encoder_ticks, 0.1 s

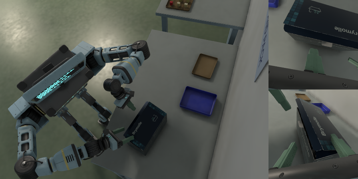R joints 142 32 -112 104 128 -11 127, 566 41 954, 27 86 -42, 91 -9 40, 85. L joints 135 42 -79 124 -102 100 86, 503 173 974, 48 7 -88, 13 -99 0, 0. Torso joints 301. Base. Camera 982 -113 2136, -41 28 -86, 75 65 -14
3663,2407,772,3227,3501,1925,3494,85,3584,2529,1147,3453,886,3184,3027,0,301,0,0,2048

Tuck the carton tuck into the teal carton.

3665,2407,763,3234,3497,1936,3497,84,3579,2504,1153,3334,1017,3196,2950,0,300,0,0,2048
